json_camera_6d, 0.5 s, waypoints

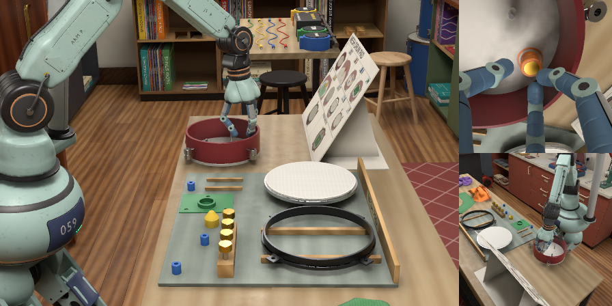R 49 -61 1783, 14 92 37, 99 -10 -13, 20, tips 0 -35 147, 9 5 147, -9 5 147. Base. Camera 1538, -3 -92 -38
{"arm": {"position": [0.049, -0.061, 1.783], "rotation": [0.080, -0.380, 0.921, 0.986, -0.104, -0.128], "gripper": 0.020, "thumb": [0.000, -0.035, 0.147], "index": [0.009, 0.005, 0.147], "middle": [-0.009, 0.005, 0.147]}, "base": [0.000, 0.000, 0.000]}

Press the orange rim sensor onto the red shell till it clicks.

{"arm": {"position": [0.049, -0.052, 1.786], "rotation": [0.080, -0.385, 0.919, 0.986, -0.104, -0.130], "gripper": 0.013, "thumb": [0.000, -0.023, 0.147], "index": [0.009, 0.005, 0.147], "middle": [-0.008, 0.005, 0.147]}, "base": [0.000, 0.000, 0.000]}
